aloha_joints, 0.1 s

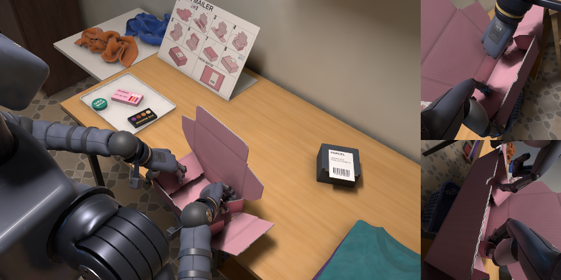R joints -5 23 -28 117 -7 -52 -23, 471 -168 823, 51 -41 -76, 63 78 1, 0, tips 15 38 124, 21 51 124, 4 49 124, -12 50 121, -28 49 109. L joints 32 28 -67 116 16 -74 29, 426 21 847, 8 14 -99, -75 66 3, 74, tips 15 -3 125, 24 -90 126, 7 -93 126, -10 -40 66, -22 -39 60. Torso joints 752. Base. Camera -72 -449 1752, 58 37 -73, 57 -82 4
[0.559, 0.483, -1.164, 2.020, 0.283, -1.299, 0.505, 0.77, 0.015, -0.003, 0.125, 0.024, -0.090, 0.126, 0.007, -0.093, 0.126, -0.010, -0.040, 0.066, -0.022, -0.039, 0.060, -0.095, 0.409, -0.487, 2.037, -0.121, -0.912, -0.409, 0.00, 0.015, 0.038, 0.124, 0.021, 0.051, 0.124, 0.004, 0.049, 0.124, -0.012, 0.050, 0.121, -0.028, 0.049, 0.109, 0.752, 0.000, 0.000, 0.000]

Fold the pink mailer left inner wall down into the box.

[0.595, 0.552, -1.167, 2.014, 0.443, -1.187, 0.357, 0.76, 0.015, -0.003, 0.125, 0.025, -0.090, 0.126, 0.006, -0.089, 0.126, -0.010, -0.040, 0.067, -0.021, -0.040, 0.059, -0.096, 0.409, -0.486, 2.015, -0.114, -0.900, -0.404, 0.00, 0.024, 0.065, 0.112, 0.019, 0.041, 0.120, 0.005, 0.035, 0.115, -0.013, 0.049, 0.119, -0.028, 0.049, 0.109, 0.751, 0.000, 0.000, 0.000]
